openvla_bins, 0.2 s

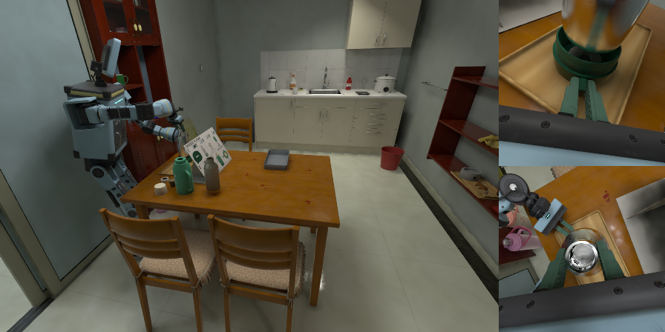R -522 -279 1857, 22 64 73, 89 17 -42, 43. L -529 -87 2028, 20 79 -58, -98 12 -17, 11. Base. Camera 1564, -3 -90 -44

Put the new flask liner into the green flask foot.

128 140 134 128 128 128 46 128 128 128 128 128 128 0 128 128 128
